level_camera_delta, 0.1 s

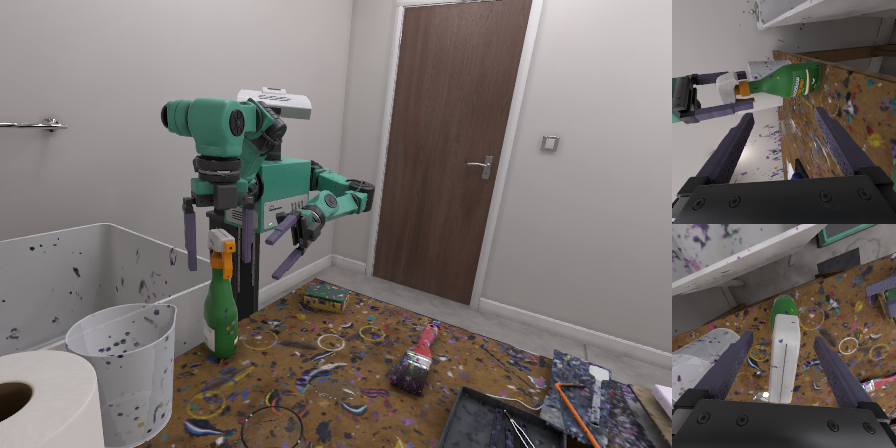R -179 244 577, 0 100 0, 83 0 55, 80. L -105 285 705, -39 31 -87, 13 95 28, 80. Camera 418, 2 27 96, 100 -8 0

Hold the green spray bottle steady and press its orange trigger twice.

R500502498500500500476 L500501500
